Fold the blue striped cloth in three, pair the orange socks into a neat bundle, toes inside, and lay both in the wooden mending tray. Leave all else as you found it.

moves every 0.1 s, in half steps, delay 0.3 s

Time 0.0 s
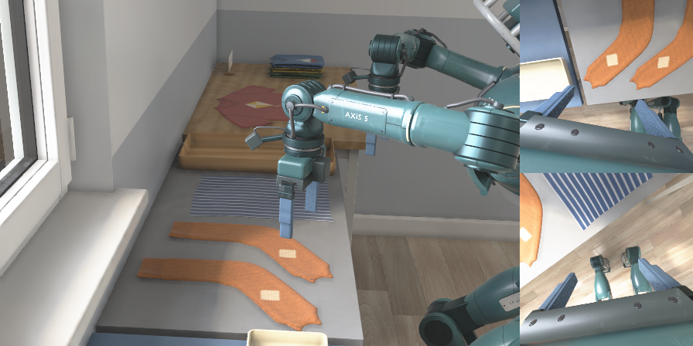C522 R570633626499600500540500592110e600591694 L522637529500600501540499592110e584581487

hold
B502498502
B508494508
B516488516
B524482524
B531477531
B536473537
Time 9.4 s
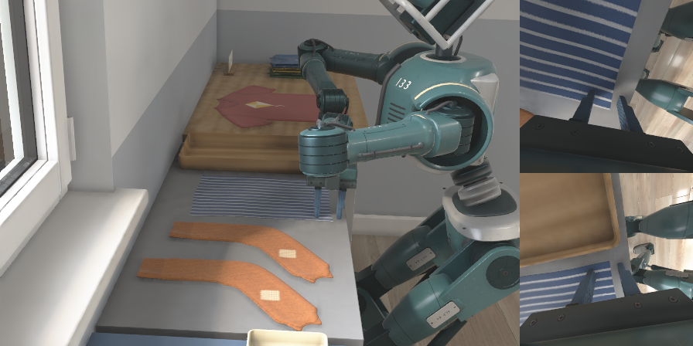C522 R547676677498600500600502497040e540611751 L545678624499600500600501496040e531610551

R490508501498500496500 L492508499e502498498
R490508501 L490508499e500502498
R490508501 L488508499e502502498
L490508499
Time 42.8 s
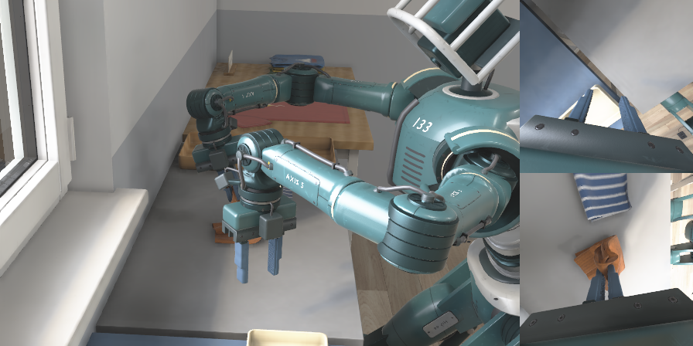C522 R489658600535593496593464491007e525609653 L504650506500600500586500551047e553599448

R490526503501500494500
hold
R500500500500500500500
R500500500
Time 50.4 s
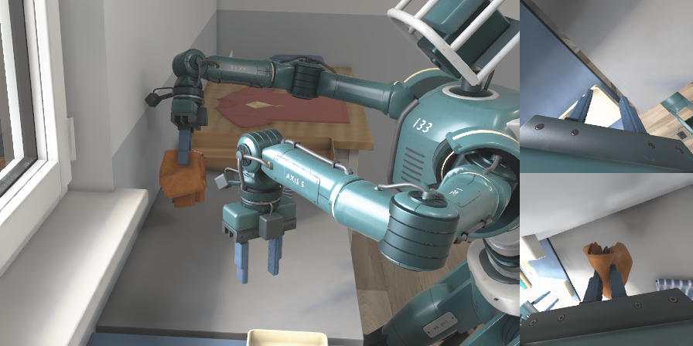C522 R463638605498588453505547588014e530606664 L504650506500600500586500551047e553599448

R500500502
hold
hold
hold
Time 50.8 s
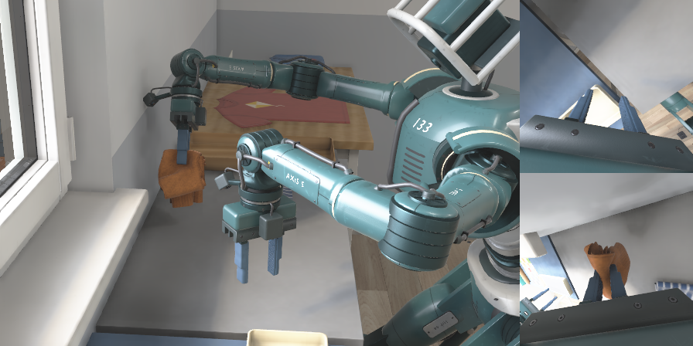C522 R463638605498588453504547588014e530606664 L504650506500600500586500551047e553599448

B500499500
B500497500
B500494500
B500491500
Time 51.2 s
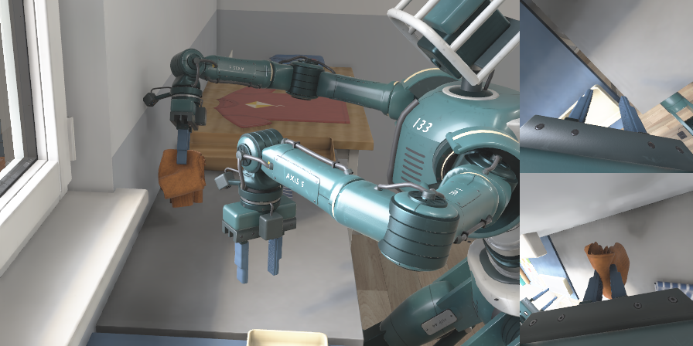C522 R463638605498588453504547588014e530606664 L504650506500600500586500551047e553599448

B500488500
B500485500
B499482500
B499480500
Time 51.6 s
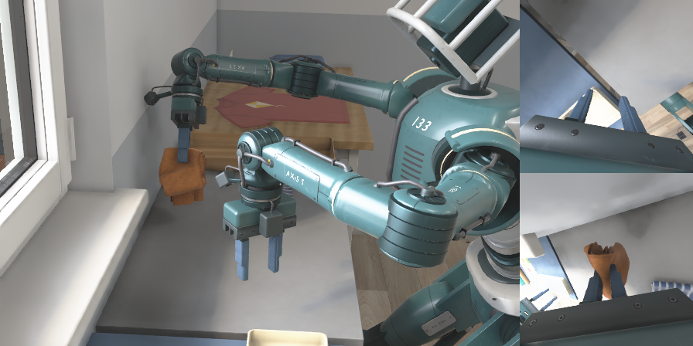C522 R463638609498588453504547588014e530606668 L504650509500600500586500551047e553599452

B500477500
R500500500500498500500 B500474500
B499472500
B499470500
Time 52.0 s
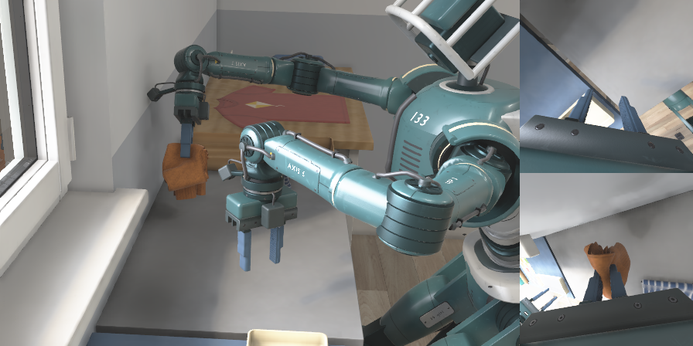C522 R464638618498588453504547588014e531606676 L505650518500600500586500551047e554599461

B500468500
B500466500
B499465499
B499464499
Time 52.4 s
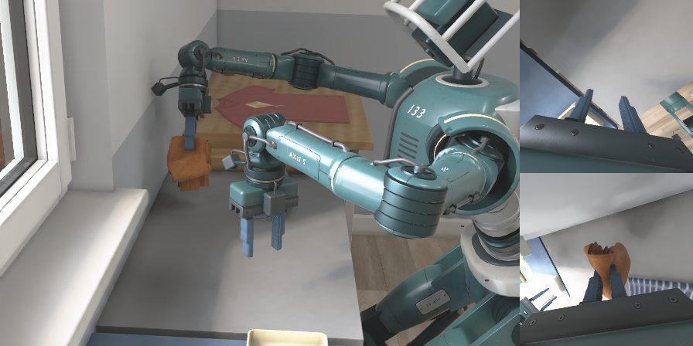C522 R465638631498588453504547588014e531606689 L506650531500600500586500551047e555599474

B499463500
B499462500
B499462500
B500462500
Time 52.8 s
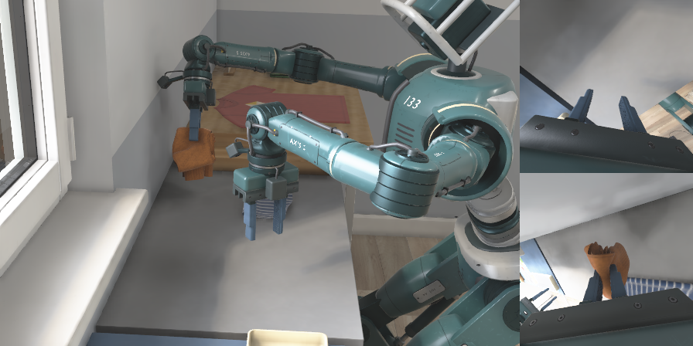C522 R466638647498588453504547588014e533606706 L507650548500600500586500550047e556599490

B500462500
B499461500
B499462500
B499463500
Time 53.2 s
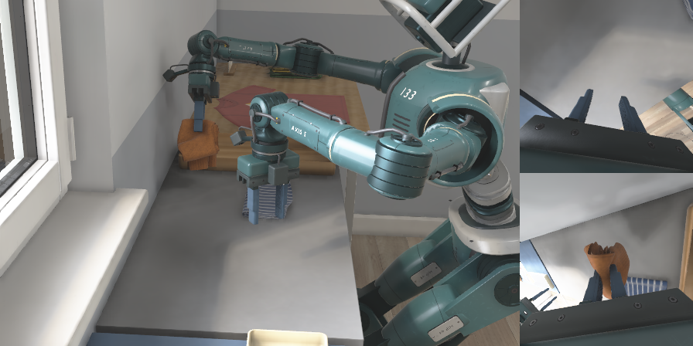C522 R467638664498588453504547588014e534606723 L508650565500600500586500550047e557599507

B499465500
B500466500
B500467500
B499468500
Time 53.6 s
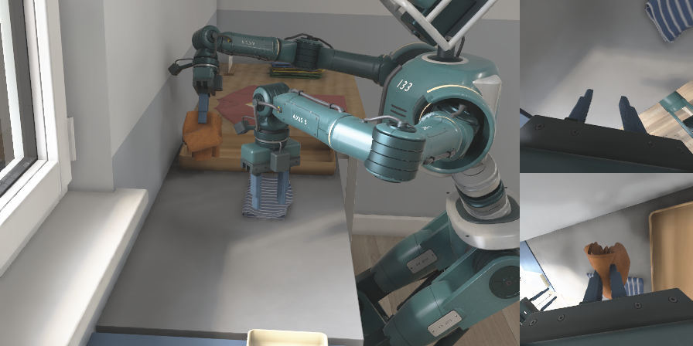C522 R468638681498588453504547588014e535606739 L510650581500600500586500550047e558599524

B499471500
B500474499
B500476499
B499478500
